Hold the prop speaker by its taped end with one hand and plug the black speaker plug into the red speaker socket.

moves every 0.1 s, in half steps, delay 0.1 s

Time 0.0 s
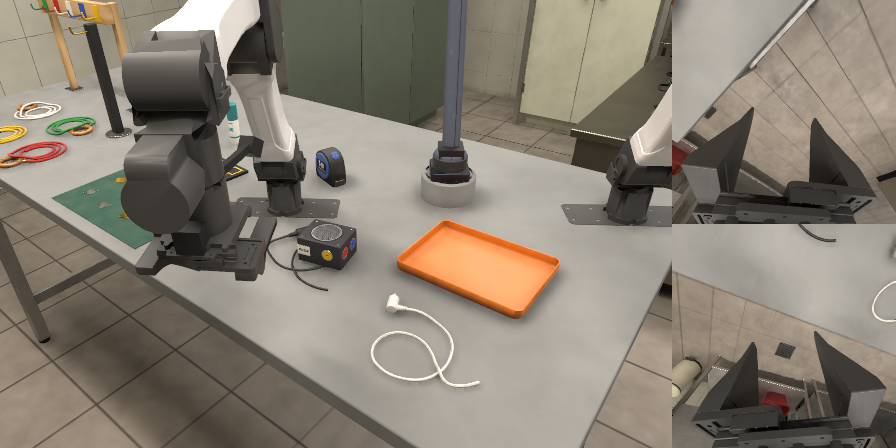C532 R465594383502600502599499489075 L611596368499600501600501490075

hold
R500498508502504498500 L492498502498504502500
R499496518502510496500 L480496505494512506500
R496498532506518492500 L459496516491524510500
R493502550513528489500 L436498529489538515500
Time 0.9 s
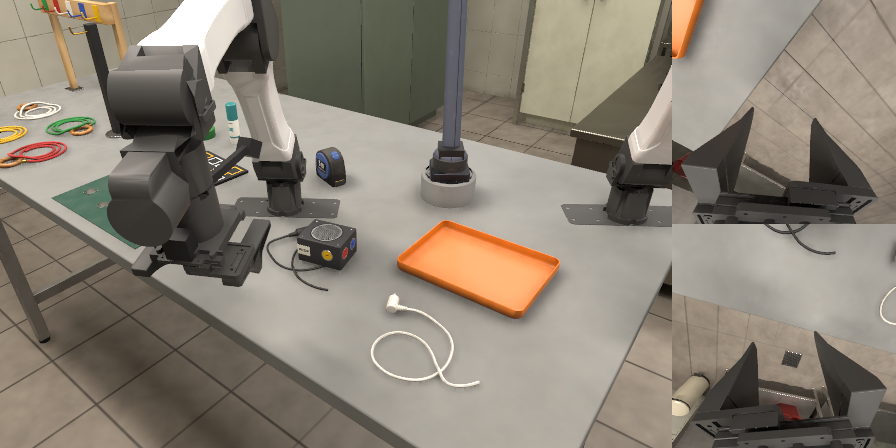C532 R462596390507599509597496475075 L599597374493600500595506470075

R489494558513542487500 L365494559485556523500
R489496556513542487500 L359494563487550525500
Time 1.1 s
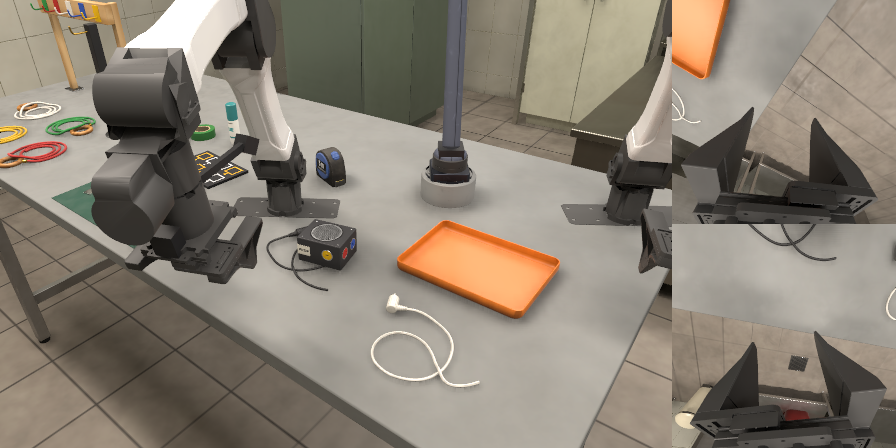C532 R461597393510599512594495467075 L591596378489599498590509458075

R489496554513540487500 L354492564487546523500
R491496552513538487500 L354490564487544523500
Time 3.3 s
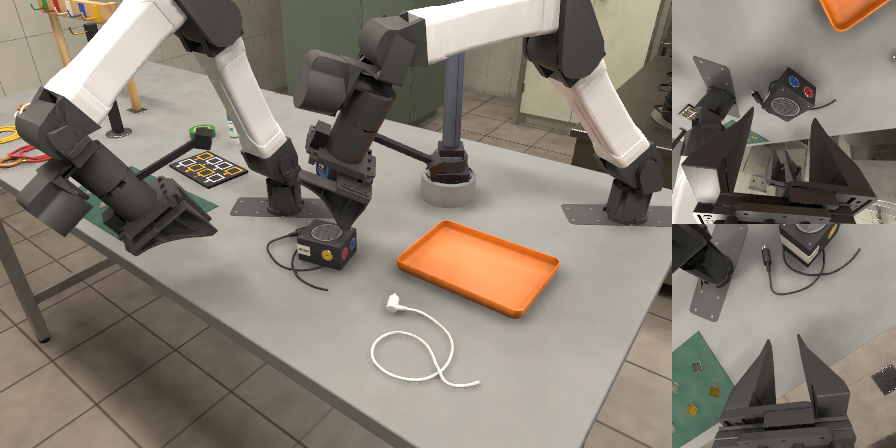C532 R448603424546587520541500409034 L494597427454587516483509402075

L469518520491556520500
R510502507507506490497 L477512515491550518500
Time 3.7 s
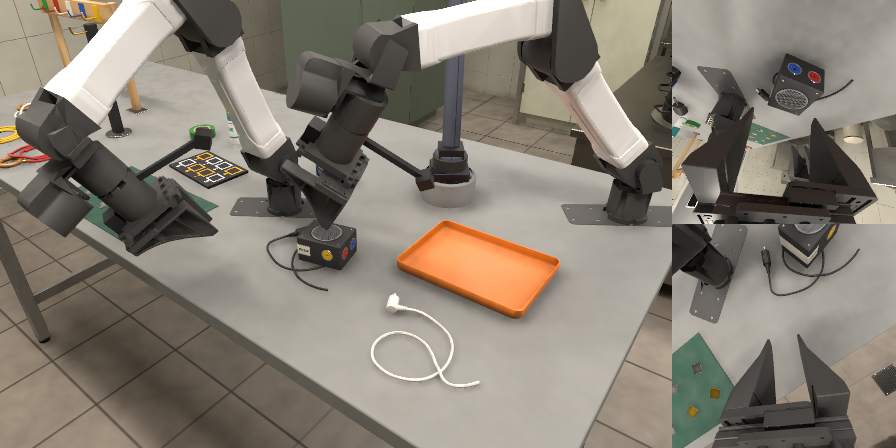C532 R448604424546586520541500409031 L491597428450584522462502407075

hold
R510502507506506492500
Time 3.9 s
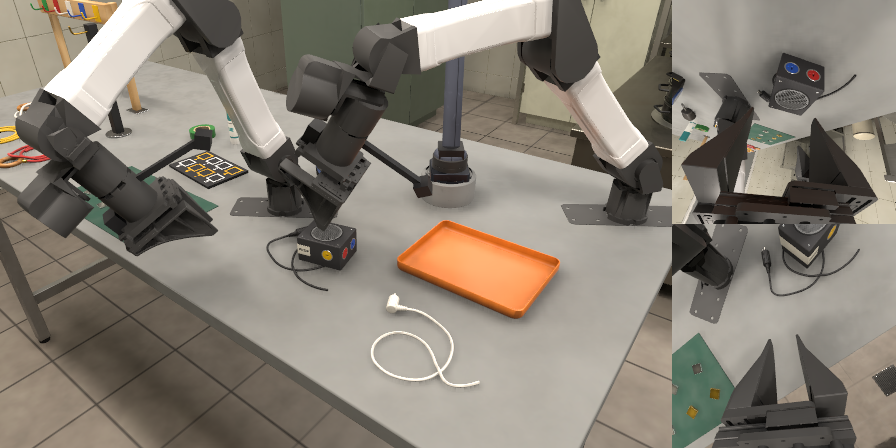C532 R448604424546586521541500409031 L490599429451584523457500410075

hold
hold
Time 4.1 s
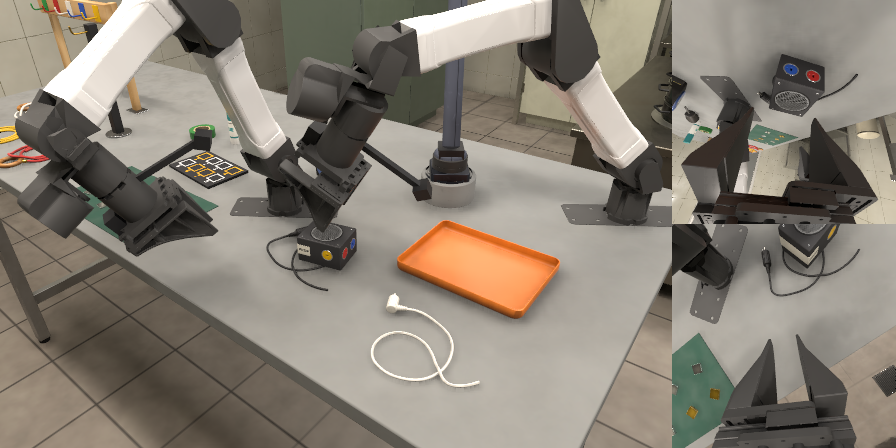C532 R448604424546586521541500409031 L490599429450583524456499410075

L495502510
hold
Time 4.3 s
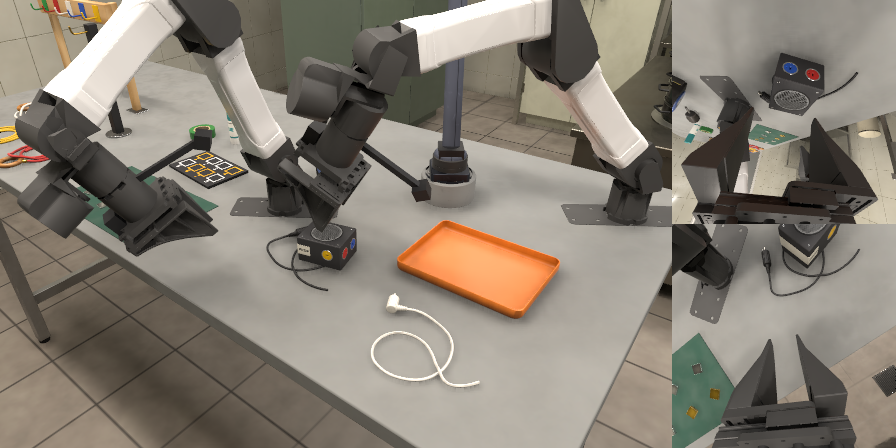C532 R448604424546586521541500409031 L490599428450583524455499410075

hold
L496494508500506504500
L492490504496506508500
L488496497489506511500
L484504491483506515500
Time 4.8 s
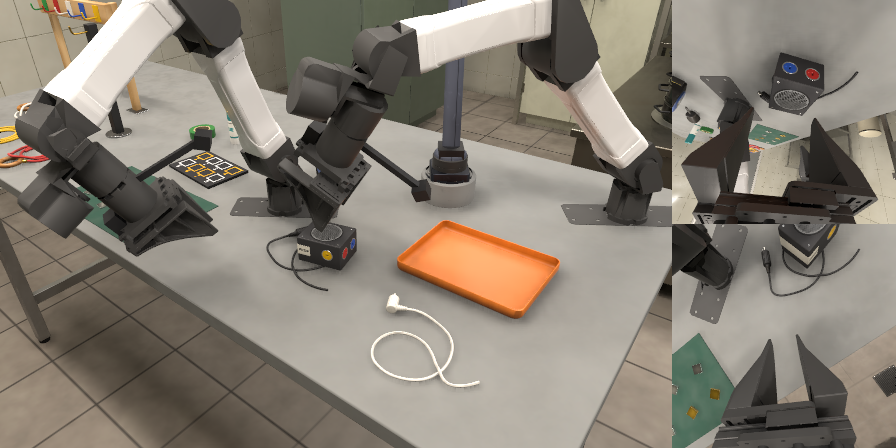C532 R448604424546586521541500409031 L490599428450583524455498411075

L486512491
L486504493485504511500
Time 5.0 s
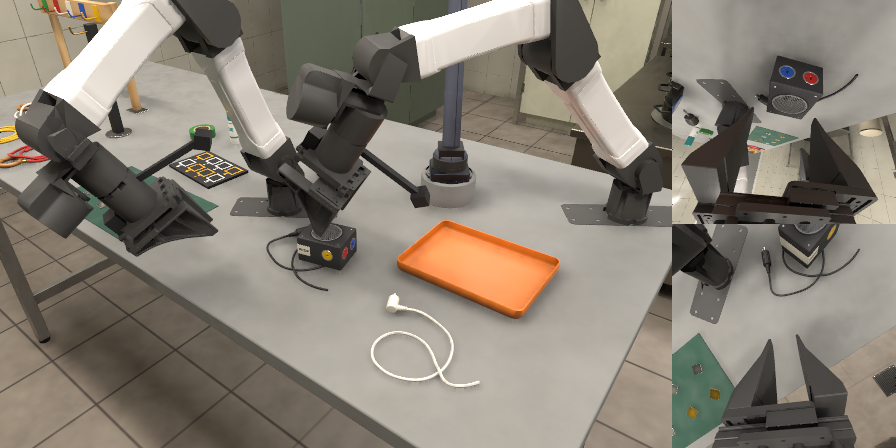C532 R448604424546586521541500409031 L490603428450584523455497411075

L482488497
L480474499
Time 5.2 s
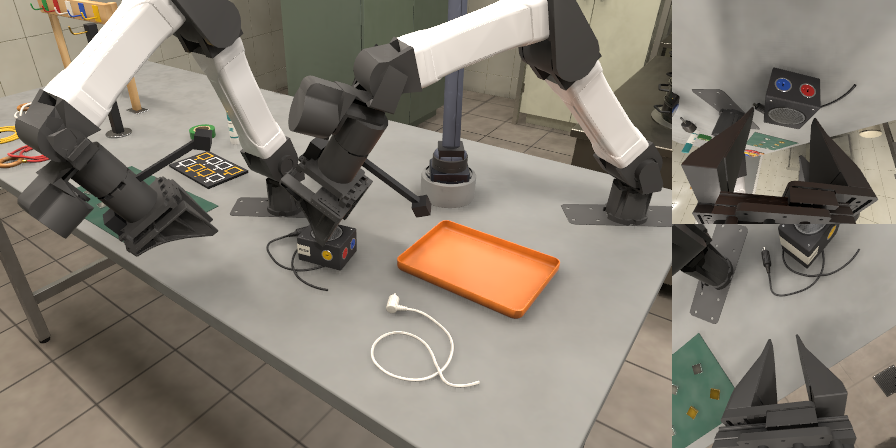C532 R448604424546586521541500409031 L490604427450584521454495411075

hold
hold
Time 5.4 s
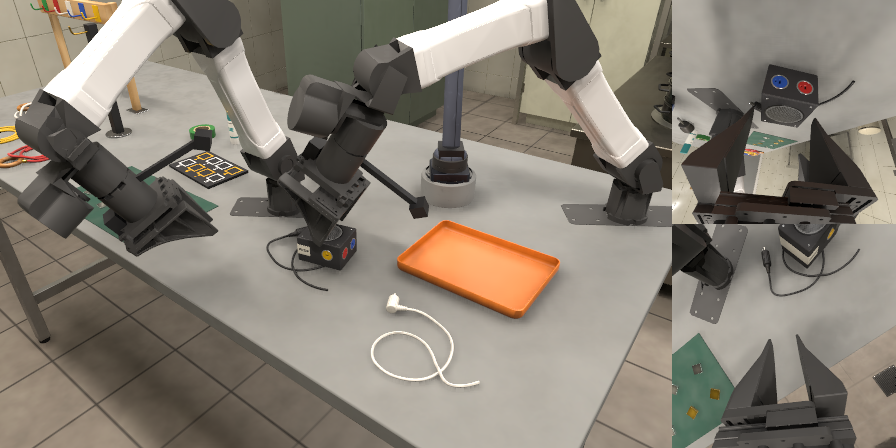C532 R448604424546586521541500409031 L489604427449583520455494411075

L494486502494502506500
L496496502496502504500
L496512504498500500500
L494528506498498498500
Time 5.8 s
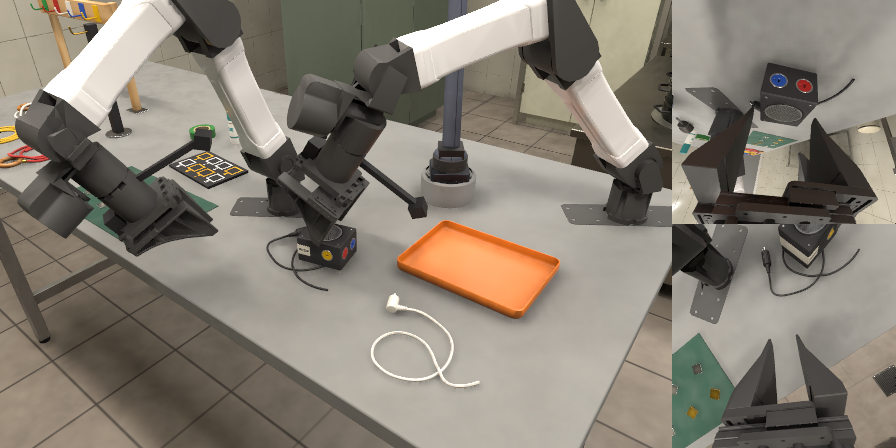C532 R448604424546586521541500409031 L488604427448583520455493411075

L487540509
L477546513498498500500
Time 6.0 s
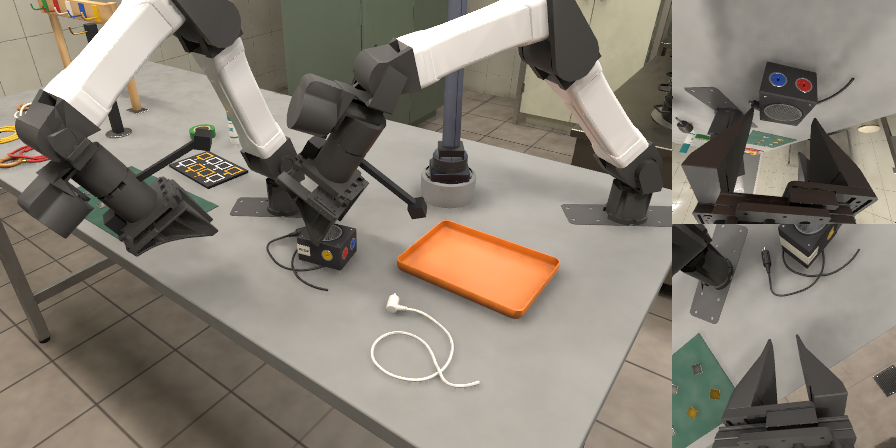C532 R448604424546586521541500409031 L488604427448583520455493411075

L467548516498498502500
L461550518500498502500
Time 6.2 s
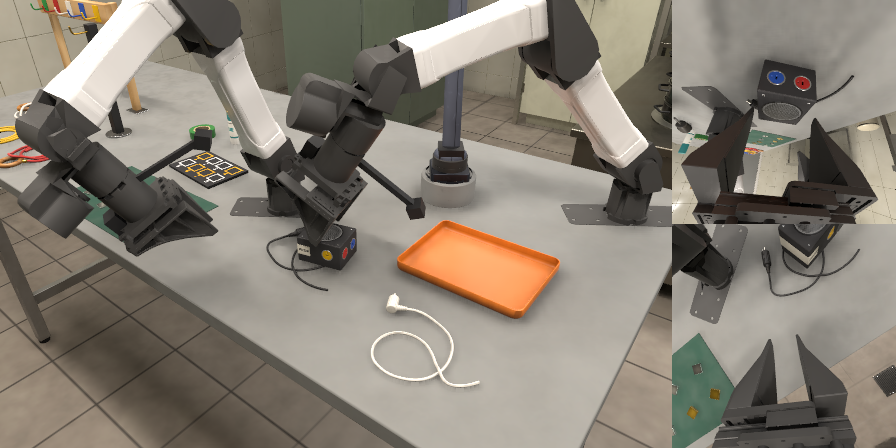C532 R448604424546586521541500409031 L487604427447582519455491411075

L461552518500498502500
L461548518
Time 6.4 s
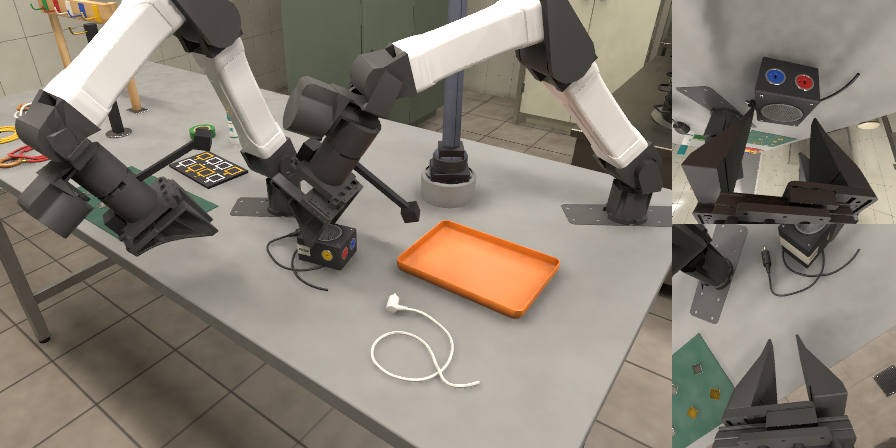C532 R448604424546586521541500409031 L485607428447582519455491411075

L461536514
L463522510
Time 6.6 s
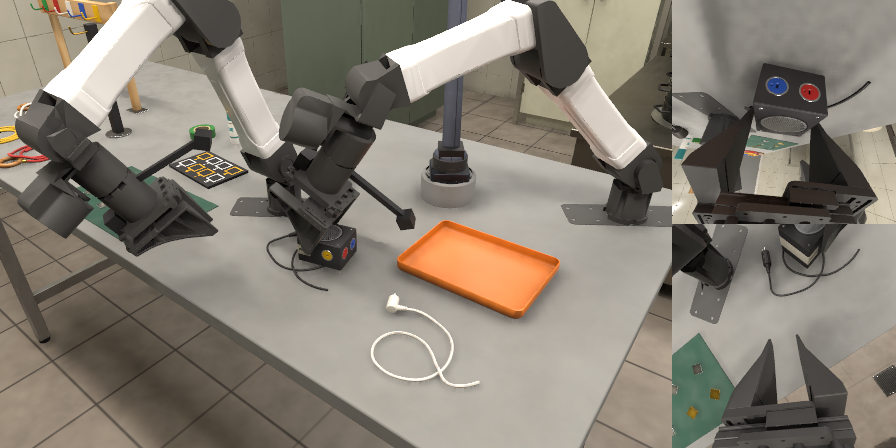C532 R448604424546586521541500409031 L484611430448583520455492411075

L470512508
hold
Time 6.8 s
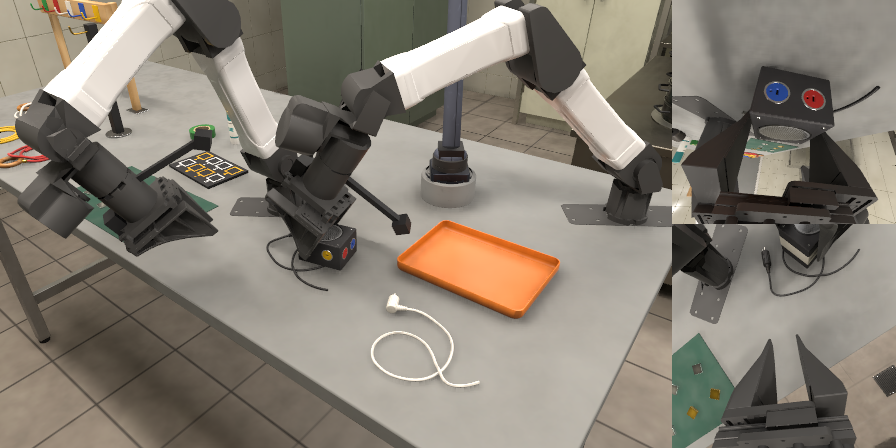C532 R448604424546586521541500409031 L482612430447582520454492411075

R510500505
L484508503500498502460
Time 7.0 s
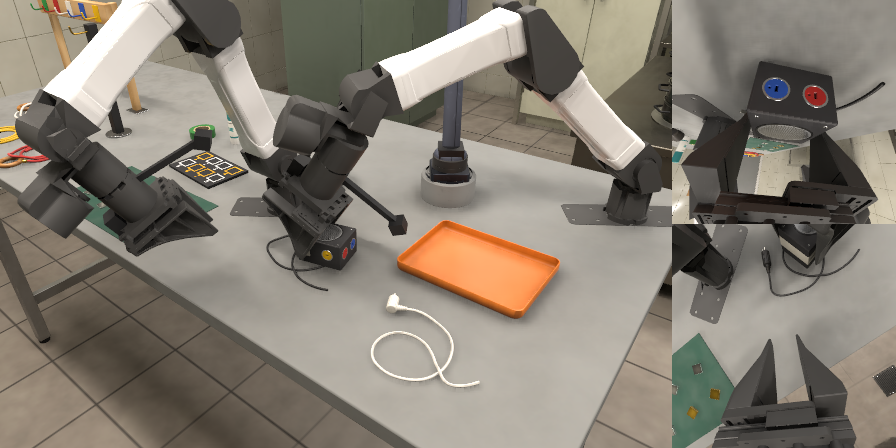C532 R448604424546586521541500409031 L481612430446582520455492411075

L486510503500498502460
L486510503500498502460
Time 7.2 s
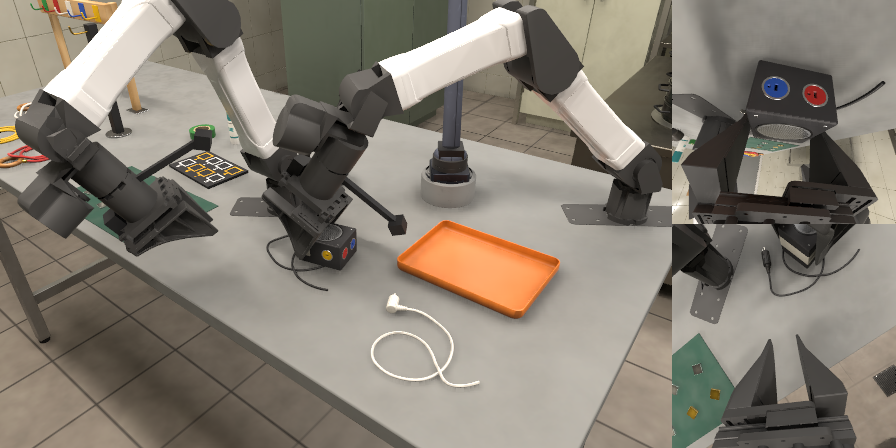C532 R448604424546586521541500409031 L481612430446582520455491411060

L486510503500498502490
L486510503500498502490
L486510503500498502490
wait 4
L492494502500498500500
L496476502
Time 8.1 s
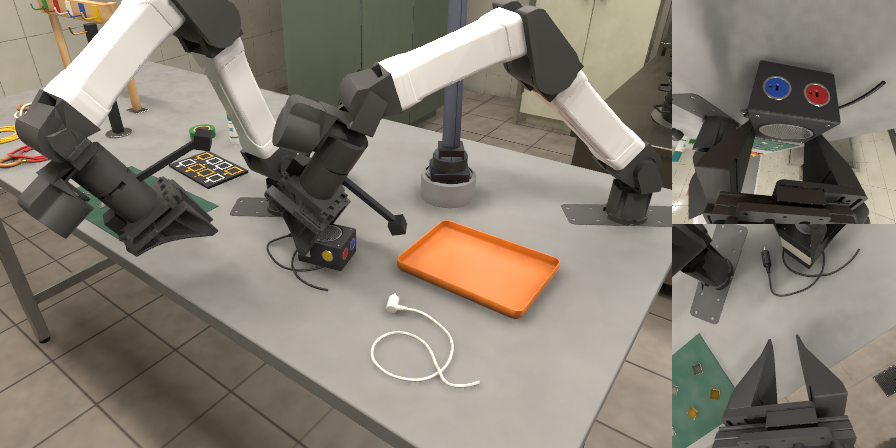C532 R448604424546586521541500409031 L481612430446582520455492411060

L496456498504496504500
L494436496509494511500
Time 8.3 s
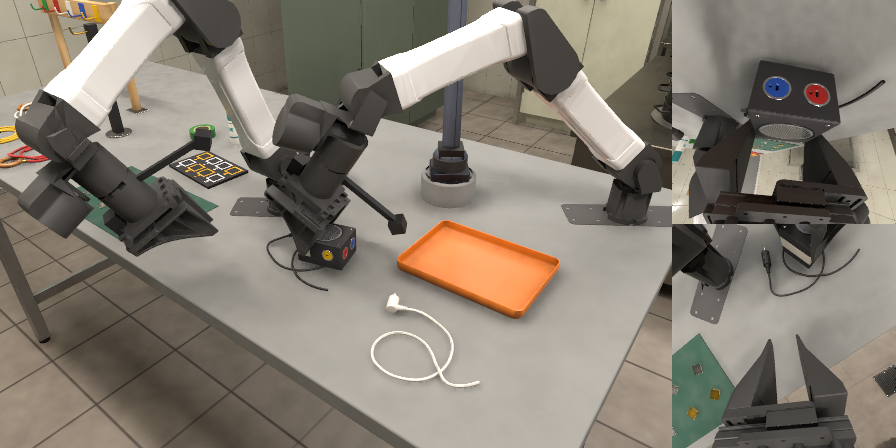C532 R448604424546586521541500409031 L481611430446582520455492411060

L495428490521490515500
L497418490531484520500
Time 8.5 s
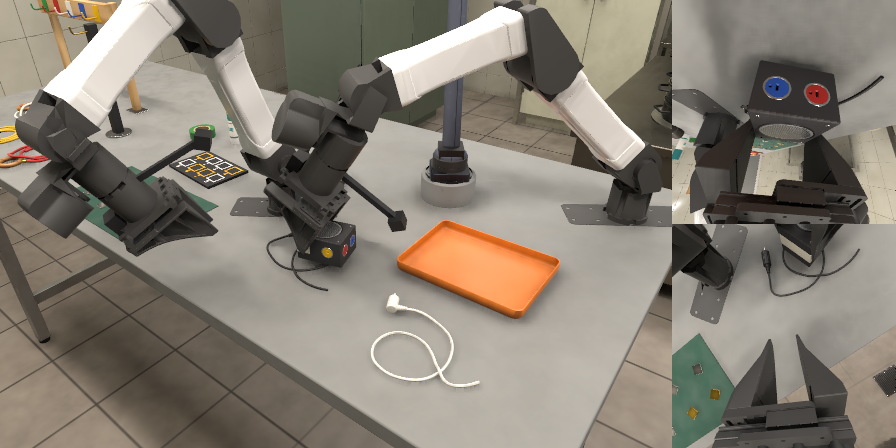C532 R448604424546586521541500409031 L482610430446582520456493410060

R514504503500504496500 L497408484539482524500
R522508503496504500500 L499402476539478528500
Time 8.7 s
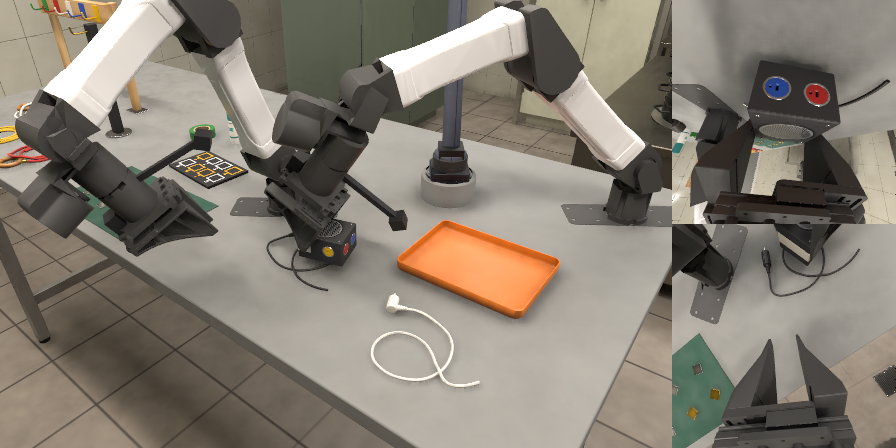C532 R449604424546586521541500409031 L482609429444580524459499409060

R535512512494504502500 L502398470542478530500
R549516519 L502402470544478532500
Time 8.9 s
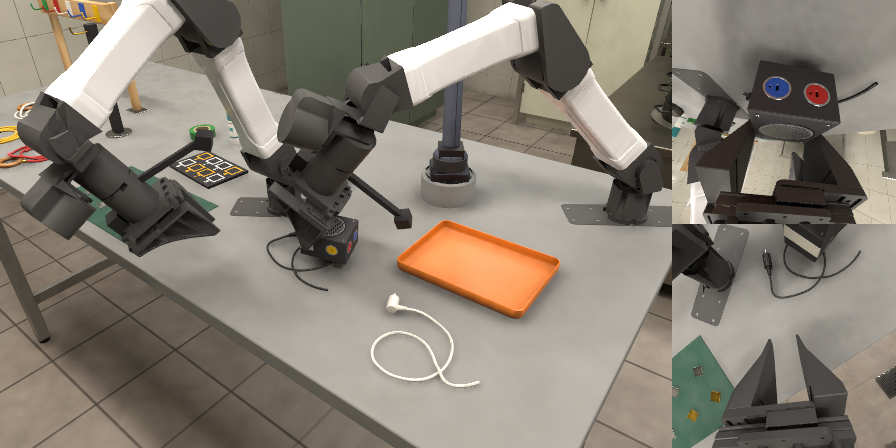C532 R451605426548585522541501409031 L483605426440576526465505407060

R557512523488504505500 L504404468548478533500
R567512526 L508408462550478533500
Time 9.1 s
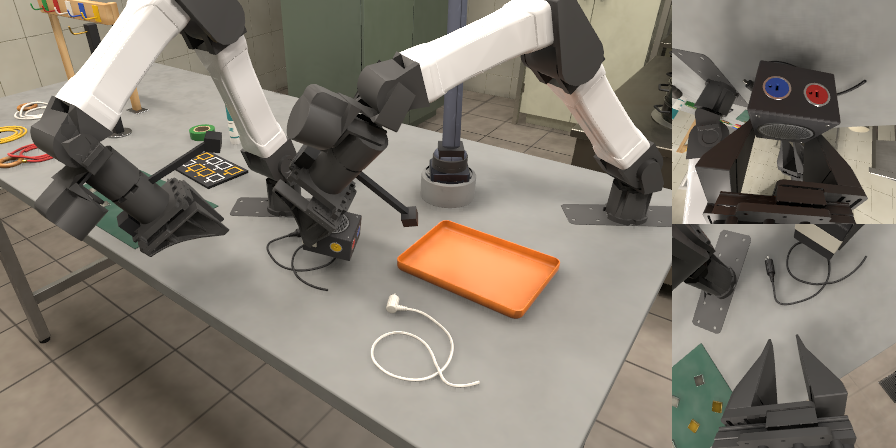C532 R454605429548585521540500408031 L484602423435570530470512405060

R573514528488502501500 L510408456552476533500
R575518530 L513404451552476533500
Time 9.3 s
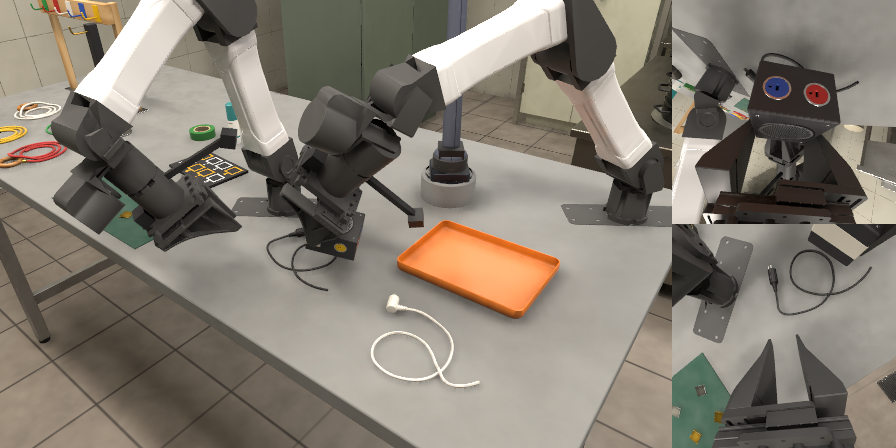C532 R459606432547586520541499409031 L486600420431565532475521405060

R575518530 L511400448550478535500
R573520528490504501500 L511398448550478537500
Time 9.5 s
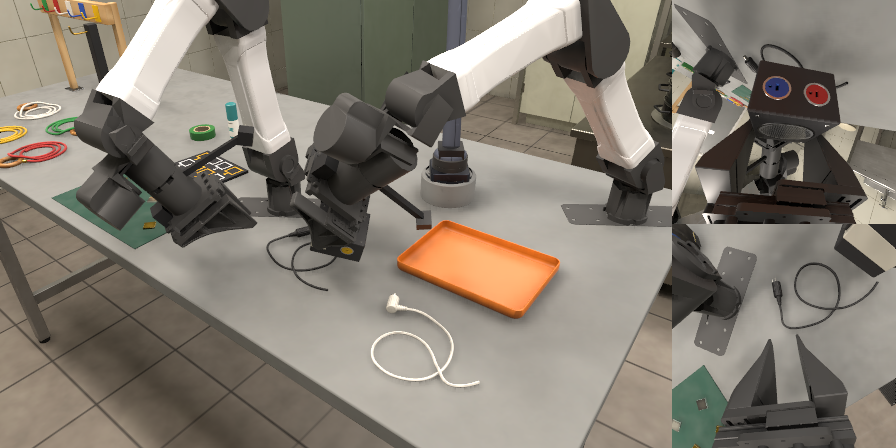C532 R465607435548585520541498409031 L488598415426558534481530407060

R567520526490504501500 L513396451550480537500
R563520523 L514396453550480537500
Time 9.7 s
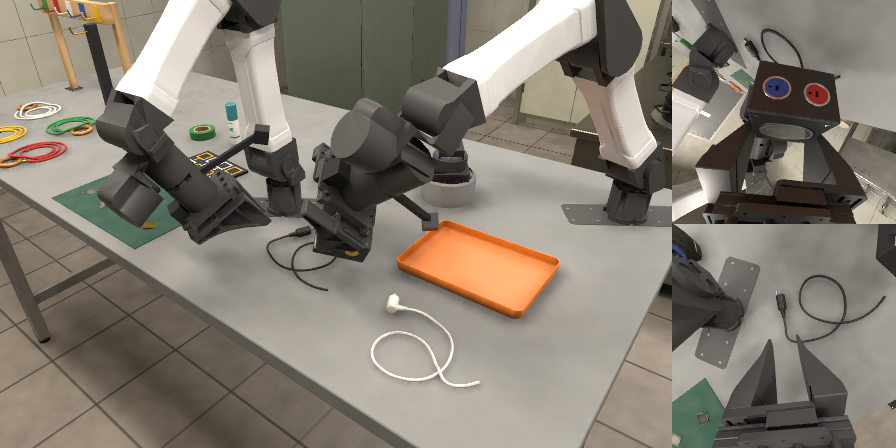C532 R470608438548586520541498409031 L489595411421551534485539409060

R555522519490504499500 L514394455550480537500
R547524512490504499500 L514390457548480537500
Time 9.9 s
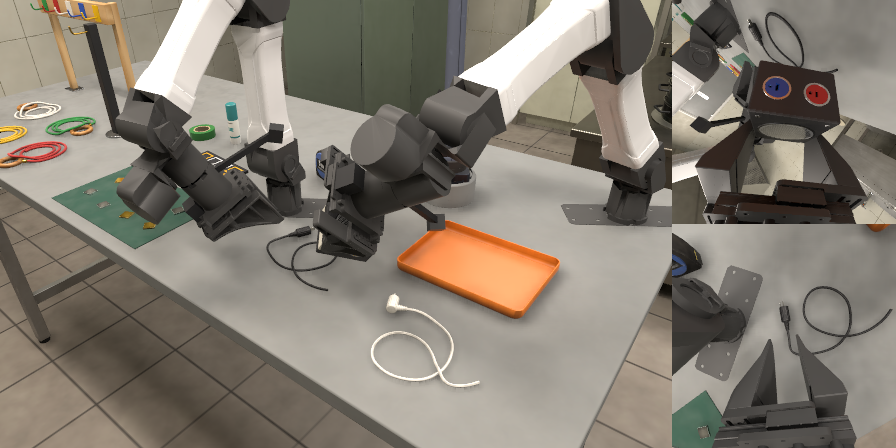C532 R474609441548586519541497409031 L490592406416543534489548413060

R538524508 L516388461548480537500
R530524504490504499500 L516386465546482536500
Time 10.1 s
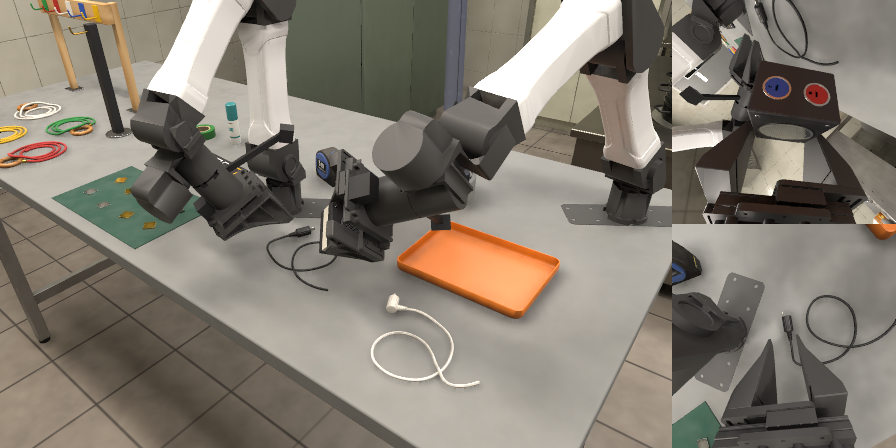C532 R477611443549585518541496409031 L492590403412536533493557418060

R522522499 L515390473540484534500
R516518495 L513396483532490530500
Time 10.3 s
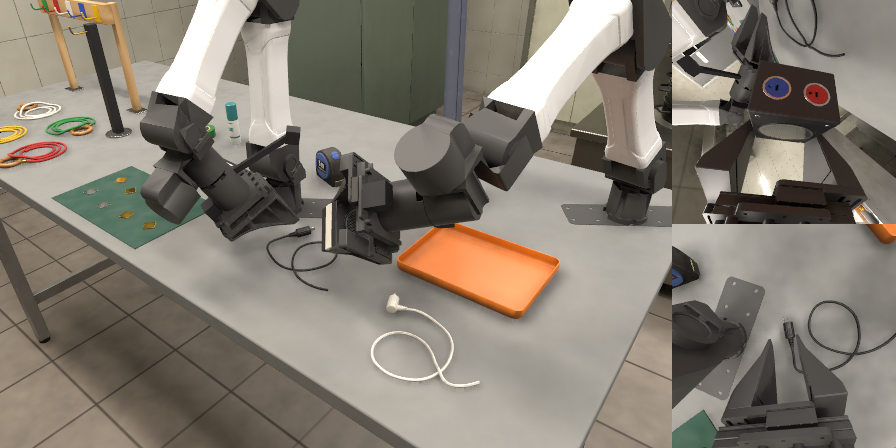C532 R479612444549586517541495409031 L493586400409528531495565424060

L508408492
L506420502511500521500
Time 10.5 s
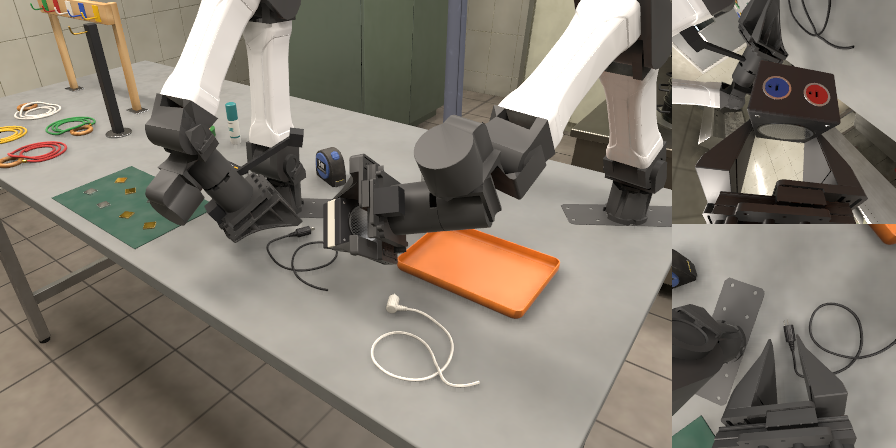C532 R479613444549586517541495409031 L493584398407523529495570428060

hold
R506504494
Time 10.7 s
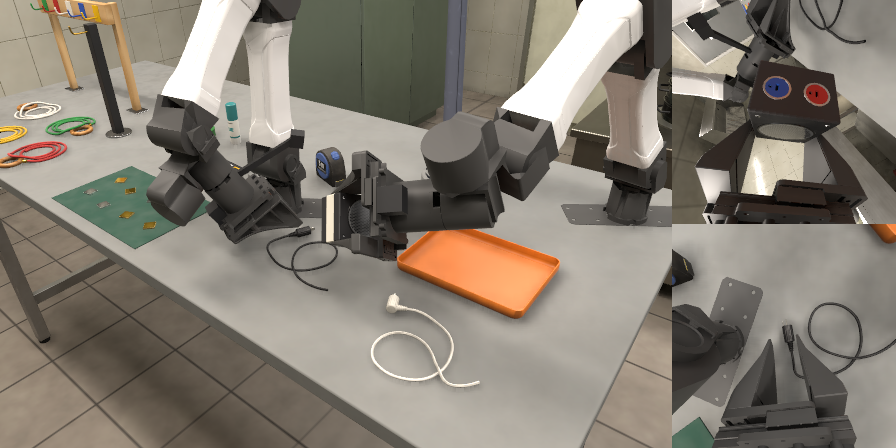C532 R479613443548586516541494409031 L493581398407520529493571430060

R506504496
R508514496498502498500
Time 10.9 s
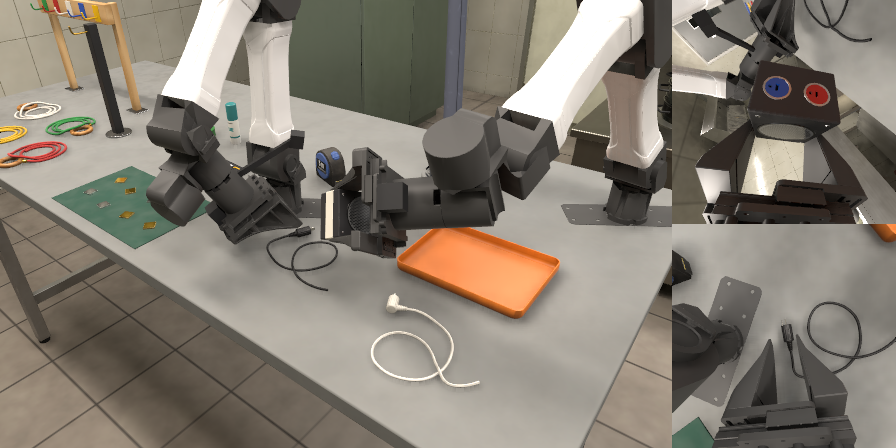C532 R479613443548586516540494409031 L493581398406519529493571430060

R510524497500500496500
R512538497
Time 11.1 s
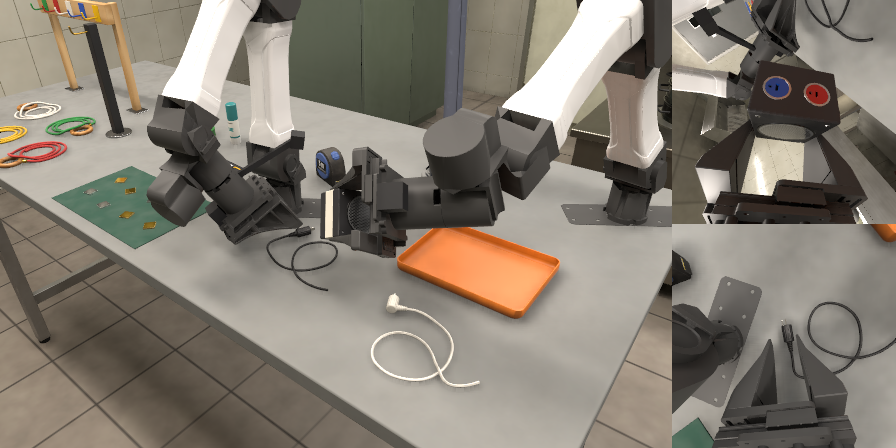C532 R479614443548586516541494409031 L493581398406519529493571430060

R514548499500498496500
R512548499
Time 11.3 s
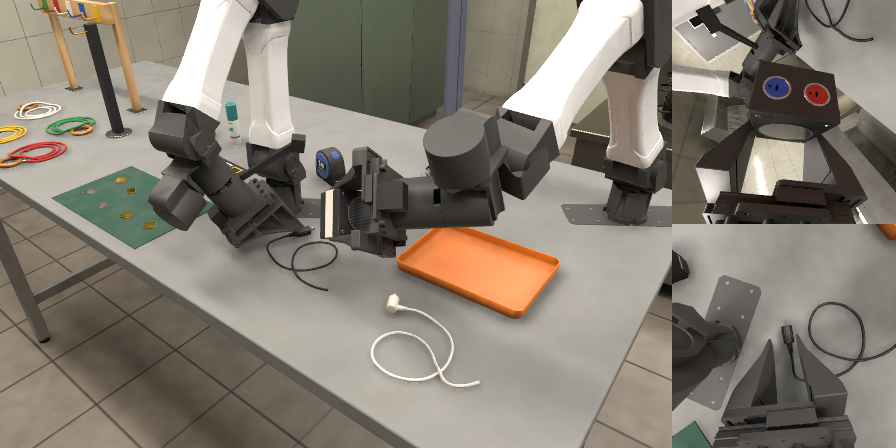C532 R480617444549585518541495409031 L493581398406519529493571430060

R508540494
hold
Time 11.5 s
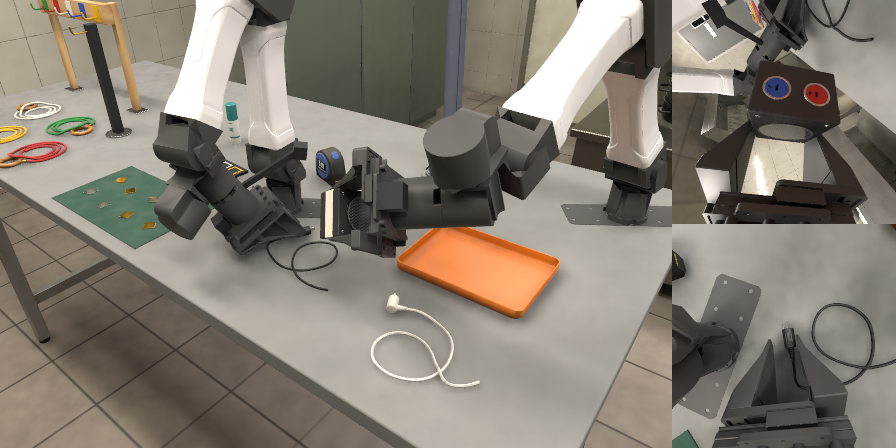C532 R481619445550585518542495409031 L493581398406519529493571430060

R503518490496502500500
hold
hold
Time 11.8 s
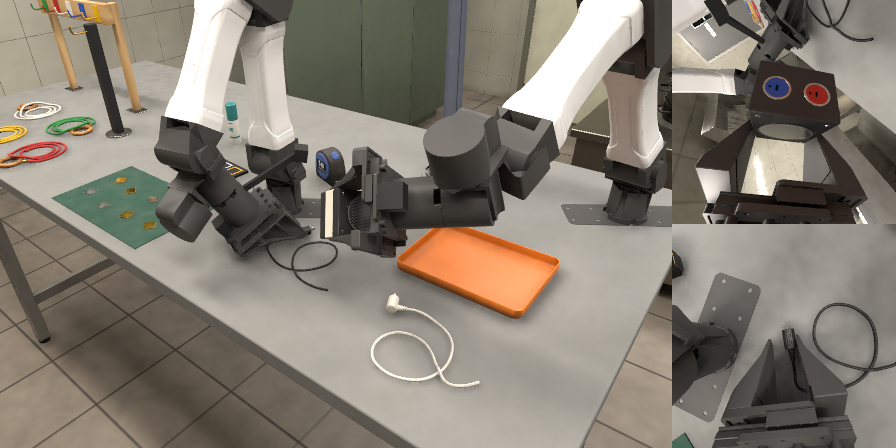C532 R481619445550585519542495409031 L493581398406519529493571430060

R503516488494504500500
R501516486494506502500
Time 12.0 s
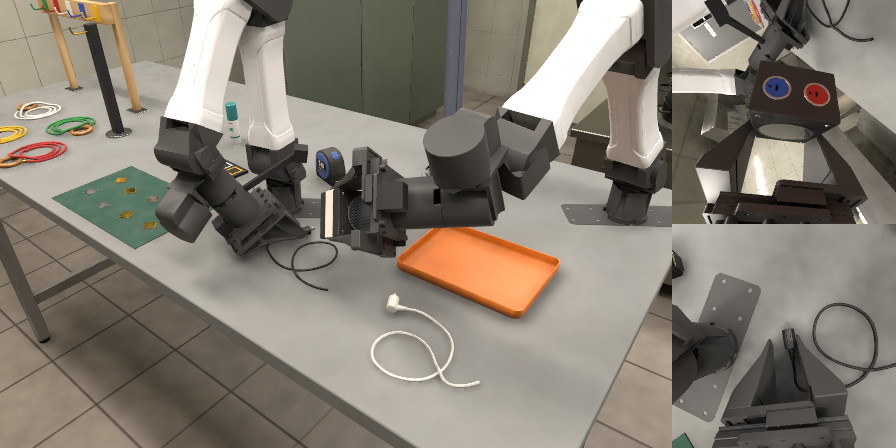C532 R481619445550585519542495409031 L493581398406519529493571430060

R501514486
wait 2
R495508478494504500500
R489502471
R490500469
